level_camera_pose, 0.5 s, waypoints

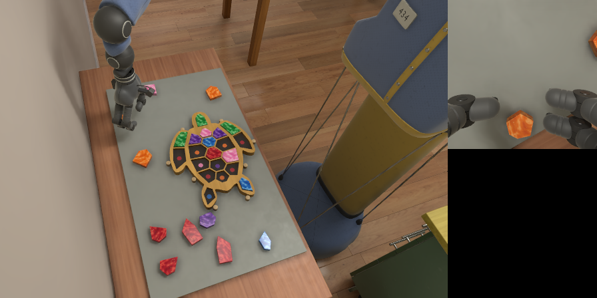R -236 896 685, 0 100 -3, -29 -3 -96, 47, tips 0 -36 159, 15 33 160, -15 34 160. Camera 1813, 6 84 53, 100 -8 0
R441724421500600497471497404047t500500500i500500500m500500500

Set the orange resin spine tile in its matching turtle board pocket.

R428732425499600497461497408047t500501500
